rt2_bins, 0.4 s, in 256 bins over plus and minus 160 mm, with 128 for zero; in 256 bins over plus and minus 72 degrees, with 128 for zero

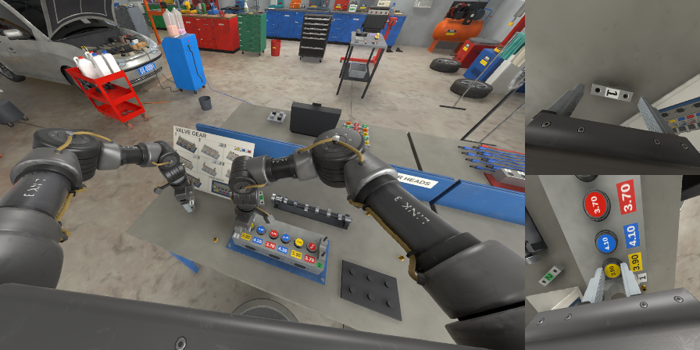R 428 90 98, 0 0 -100, -97 23 0, 29. L 544 399 40, 0 0 -100, 93 37 0, 96. Base. Camera 128 9 735, 66 7 -75, 11 -99 0

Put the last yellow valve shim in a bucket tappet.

0 128 129 127 128 128 128 152 128 128 128 128 128 128 32 128 128 128
